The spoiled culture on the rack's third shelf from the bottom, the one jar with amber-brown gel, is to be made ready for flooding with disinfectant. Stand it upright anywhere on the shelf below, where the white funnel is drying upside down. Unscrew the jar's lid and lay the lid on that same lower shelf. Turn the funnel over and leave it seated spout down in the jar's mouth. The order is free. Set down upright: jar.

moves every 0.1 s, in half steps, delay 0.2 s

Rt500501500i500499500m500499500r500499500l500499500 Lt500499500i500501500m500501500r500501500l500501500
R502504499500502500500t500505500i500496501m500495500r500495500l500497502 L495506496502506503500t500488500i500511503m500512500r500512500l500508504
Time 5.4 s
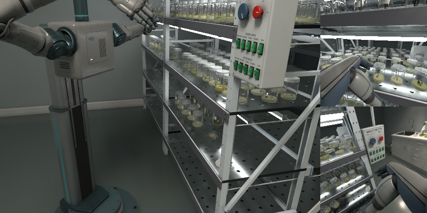C521 R485508495532570564584510447093t515490622i521603619m504605623r487605619l472601598e376509443 L523483608564568465432529432093t515510622i521397619m504395623r487394619l472398598e475525665

R503508500500508503500 L488516491506516505500t500490502i500505502m500503501r500506500l500504502
R504510502500512503500t500504500m500496500r500496500 L481528485512530509500t500496500m500504500r500503500
R504512502500512503500l500499501 L473542478518546514500t500498499i500501500m500503499r500504500l500503502
R506516501501514504500 L472550473525556516500t500500499i500504501m500503499r500504500
R510520500502520506500t500501500i500503499 L481550472530560513500t500497500i500503501m500504500l501500500
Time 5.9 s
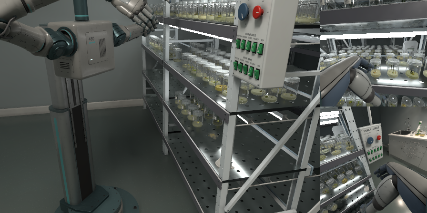C521 R486510495535571561580512441089t515496622i521600620m504600623r488600620l472598600e377508443 L518489605550576458417529452083t515501622i521403621m504403623r487403620l472404601e472530667

R512526499503526508500t500506501i500501500m500498500 L487550470533562507500t500498500i500501500r500501500l500501500
R510528500503528508500t500500499i500499501m500499500 L494548472535560503500t500495500i500501500
R510528500505528506500t500499500 L498546474537560499500t501482500i500508502m500506500
R511526501505528506500i500498501 L501544474538558494500t500499500i499500500m500500499
R508526501508530507500 L502542473537558489500t500505500i500499500m500499500l501502501
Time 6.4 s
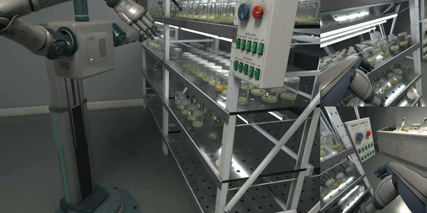C521 R489517495544571555563519425087t515497622i521600620m504599623r488599620l472598600e379504444 L514503597522591465405528514070t515493622i521408622m504408623r488406620l472407602e468537669

R508526501509530506500 L505540474536558488500
R508524501511530504500 L506538475533558484500
R508524501512530503500 L508540474534558482500l500499500
R506522501511530501500 L509540476534556482500
R504520502513530500500 L511542474534558482500
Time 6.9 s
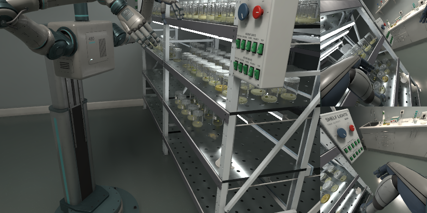C521 R492524495556569547538529412087t515496622i521599621m504599623r488599620l472598600e384499446 L515515591521597487433524570075t515497622i521407622m504407623r488406620l473408603e468539668

R504520502516530501500 L512544473534560482500
R504520502516530501500 L514544472533560480500
R504520502514528499500 L517546472534558479500
R504518502516528498500 L518546474534556479500
R504518502516530498500 L518548471535558480500
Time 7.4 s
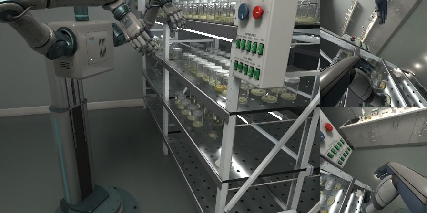C521 R493529495568563538512542410087t515496622i521599621m504599623r488599620l472598600e389495448 L519527584536593503484503599076t515498622i521407622m504407623r488406620l473407603e472536667

R503516500516530498500 L521550471537558482500
R501516502516528498500 L524550472538556484500
R502516503518526497500 L524550472541554484500
R502516503518526497500 L524548472542552486500
R501514502518528497500 L524550472545552486500
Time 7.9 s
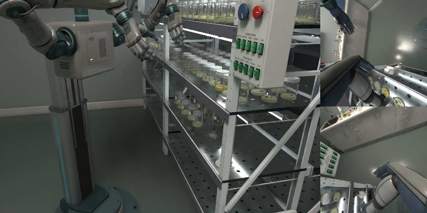C521 R495533495578556528489556418087t515496622i521599621m504599623r488599620l472598600e394493449 L526540576554584511534467588076t515498622i521407622m504407623r488406620l473407603e480526662

R500514503519528495500 L525550473546550488500
R500516503519526495500 L526548475549546488500
R500516503518526494500 L525546476551544488500
R500514503518528494500 L526546478556542490500e547466429
R500514503519526495500 L524544479554540492500
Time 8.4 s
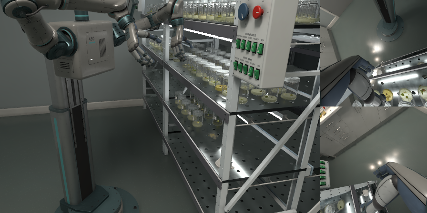C521 R495537496585549517474569432087t515496622i521599621m504599623r488599620l472598600e397493450 L533552570568572517559434546076t515498622i521407622m504407623r488406620l473407603e490516652

R502514503519526495500 L524542482554538492500
R501510502512520496500 L516530488541526494500
L506512495519512498500
hold
hold
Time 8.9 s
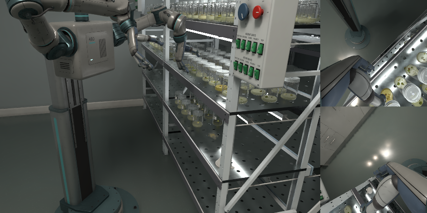C521 R495540495590544504464579450087t515496622i521599621m504599623r488599620l472598600e401494450 L539562566578558523561421492076t515498622i521407622m504407623r488406620l473407603e501508632

R500500503503502500500 L502502499503502498500
R501506502509510498500 L510518493525514496500
R501512502515520496500 L517534487548528496500
R501514502518526494500 L521538484559534495500e525496418
R500514503518526494500 L520534487559534495500e522506420
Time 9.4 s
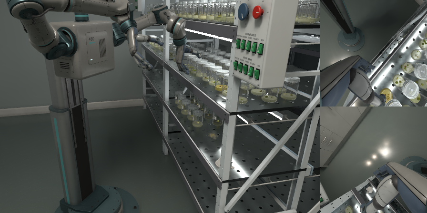C521 R495541496590543500461582458087t515496622i521599621m504599623r488599620l472598600e403494450 L541566565582552524557424470076t515498622i521407622m504407623r488406620l473407603e503506624

R499512506518524494500 L520534490559536498500e516506425
R499510506518522494500 L518532491559534498500e511508426
R498510504518522497500 L517530492562534498500
R498510501515520496500 L516530491561532501500e500502427
R501508502512516496500 L517528492558530503500e492494420
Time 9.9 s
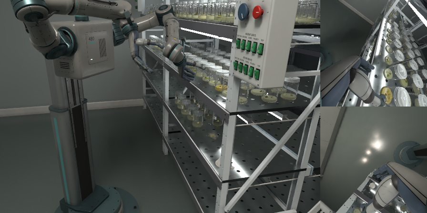C521 R495544497591540485458589483087t515496622i521599621m504599623r488599620l472598600e406496449 L547574562591537521536456418076t515498622i521407622m504407623r488406620l473407603e508509603

R500506503509510498500 L515524493555526503500e489494426
R498504501507508500500 L509516496541520501500e489498446
R498504501506508498500 L506512498528514501500e490498464
R500502500503504498500 L504504499513506500500e494496482
L500502500503502500500
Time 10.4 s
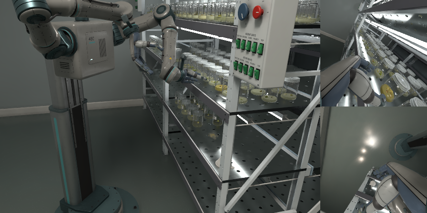C521 R495546497589539478459591496087t515496622i521599621m504599623r488599620l472598600e407497449 L551580560594531515516499401076t515498622i521407622m504407623r488406620l473407603e505508586

hold
L500500500
L503500500i500501500r500502500l500501500
L511504501t500495500i500503501m500501500
L524508502t500500499i500499500m500499500
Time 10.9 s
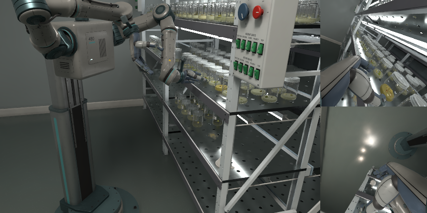C521 R495546497590539478460591496087t515496622i521599621m504599623r488599620l472598600e407498449 L551580560594531515515500401076t515498622i521408622m504407623r488406620l473407603e505508585

L544512504t500500499i499500500m500501500l500501501
L558514506t500501500i500499500l500502501
L562514508i500501500l500501501
L559510508m500501500l499499500
L557504509e511532521
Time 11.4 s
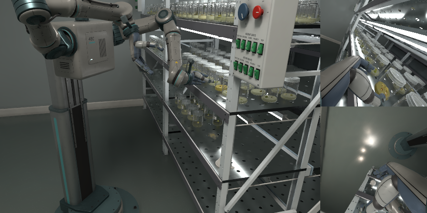C521 R495546497590539478460591496087t515496622i521599621m504599623r488599620l472598600e407498449 L563583561594531515516500401074t515497622i521408622m504408623r488408620l473410604e508515589

L554502509e510530520
L553502510e507524512
L549502508e504520509
L536502505
R500500500 L522500503
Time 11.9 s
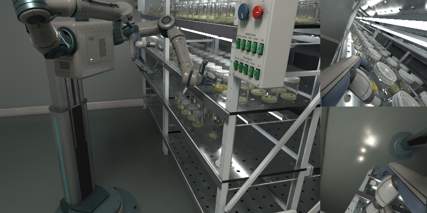C521 R495546497590539478460591496087t515496622i521599621m504599623r488599620l472598600e407498449 L578584564594531515516500401073t515496622i521409622m504408623r488408620l472408603e510522593

L511500501
L503500500500500500500
L500500500
hold
Lt500494500i500511501m500506500r500504500l500505502
Lt500488500i500517501m500512500r500510500l501510503
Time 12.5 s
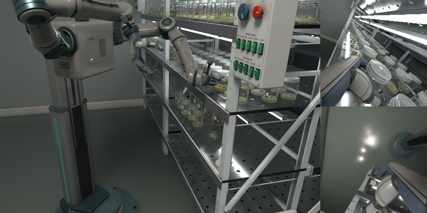C521 R495546497590539478460591496087t515496622i521599621m504599623r488599620l472598600e407498449 L582584564594531515516500401073t515496622i521409622m504408623r488408620l472408603e511523593

Li500509501m500512500r500510500l501511503
Lt500499500i500496500m500512500r500510500l500510502
Lt500503500i500497500m500505500l500504501
Lt500489499i500508500m500501499l500501500
Lt501471495i500516499m500503498l500499500
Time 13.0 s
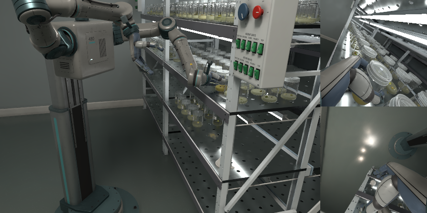C521 R495546497590539478460591496087t515496622i521599621m504599623r488599620l472598600e407498449 L582584564594531515516500401058t515492622i521416623m504422623r488420620l472421607e510523593

Lt502462491i500519498m500507498r500506499
R500500500503502500500 Lm500508498r500507499
R498500497504506499500 L497494500t502462488i499520497m500514497l500503501
R495498494508512497500 L496490498t502462488l501504501
R494500495512518496500 L489482499
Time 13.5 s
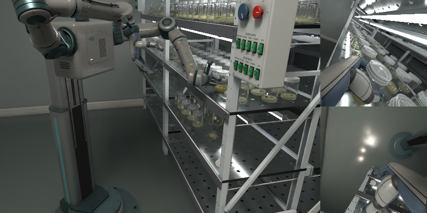C521 R495546497589539478459591498087t515496622i521599621m504599623r488599620l472598600e407498448 L582584564594531515516500401051t516488623i521422623m504422622r487421620l472419607e510523593

R494502495515520493500 L479480499
R494502495520526493500 L464482495
R495506496522532493500 L447488490
R495508496524536492500 L432490487t499462488r501508499l501503500e491470489
R495508496527536492500 L423492485500500500500e489468483
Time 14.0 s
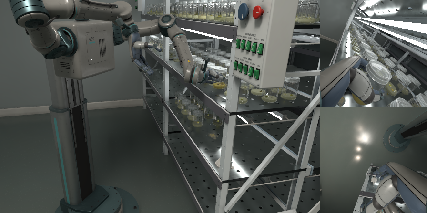C521 R493547495585539465466592519087t515496622i521599621m504599623r488599620l472598600e406500447 L575580563594531514515500401051t517488623i520421623m504423623r487421620l472421607e509517593

R494508499527534492500 L425494484500506500500e488466484
R496508498527536492500 L433492478500516500500t499462488l501507501e489468489
R497508500530536493500 L450490470500528500500e494480509
R497508500528536494500 L469488466500540500500
R497510502529536495500 L479488463500548500500t498462488i501520497l502508501
